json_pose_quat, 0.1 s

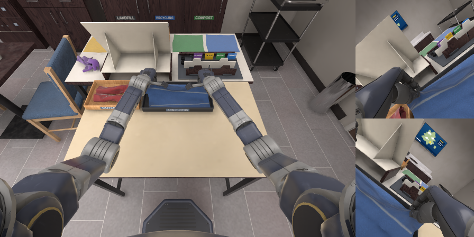R 738 -123 108, 38 3 -93, 92 7 38, 0, tips 13 38 126, 20 52 126, 3 51 125, -13 47 122, -27 49 110. L 748 131 108, 37 -2 -93, -93 7 -37, 0, tips 15 -41 125, 24 -52 126, 4 -51 125, -13 -47 122, -27 -49 109. Base. Head 0 56. Camera 106 0 707, 56 0 -83, 0 -100 0
{"right": {"position": [0.738, -0.123, 0.108], "rotation": [0.131, 0.669, 0.718, 0.141], "gripper": 0.000, "thumb": [0.013, 0.038, 0.126], "index": [0.020, 0.052, 0.126], "middle": [0.003, 0.051, 0.125], "ring": [-0.013, 0.047, 0.122], "little": [-0.027, 0.049, 0.110]}, "left": {"position": [0.748, 0.131, 0.108], "rotation": [0.131, -0.668, 0.720, -0.138], "gripper": 0.000, "thumb": [0.015, -0.041, 0.125], "index": [0.024, -0.052, 0.126], "middle": [0.004, -0.051, 0.125], "ring": [-0.013, -0.047, 0.122], "little": [-0.027, -0.049, 0.109]}, "base": [0.000, 0.000, 0.000], "head": [0.000, 0.979]}

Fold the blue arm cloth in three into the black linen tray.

{"right": {"position": [0.738, -0.123, 0.105], "thumb": [0.016, 0.060, 0.117], "index": [0.020, 0.038, 0.121], "middle": [0.004, 0.046, 0.123], "ring": [-0.013, 0.048, 0.121]}, "left": {"position": [0.750, 0.131, 0.104], "rotation": [0.131, -0.668, 0.719, -0.138], "thumb": [0.017, -0.060, 0.117], "index": [0.020, -0.040, 0.122], "middle": [0.004, -0.046, 0.123], "ring": [-0.013, -0.046, 0.122]}}
